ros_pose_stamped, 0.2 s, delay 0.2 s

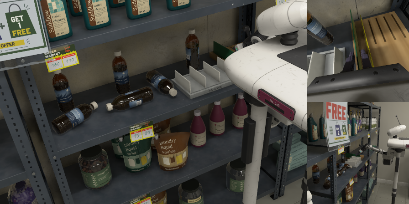R 737 -242 1076, 75 0 -67, 0 -100 0, 21. Base. Camera -581 787 1881, 78 -32 -54, -44 -89 -10
pose: {position: {x: 0.7368, y: -0.2420, z: 1.0758}, orientation: {x: -0.913, y: -0.001, z: -0.409, w: 0.002}}
gripper: {position: 0.0210}
base: {forward: 0.0000, left: 0.0000, turn_left: 0.000}

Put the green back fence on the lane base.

pose: {position: {x: 0.7368, y: -0.2420, z: 1.0757}, orientation: {x: -0.913, y: -0.001, z: -0.408, w: 0.002}}
gripper: {position: 0.0000}
base: {forward: 0.0000, left: 0.0002, turn_left: 0.000}
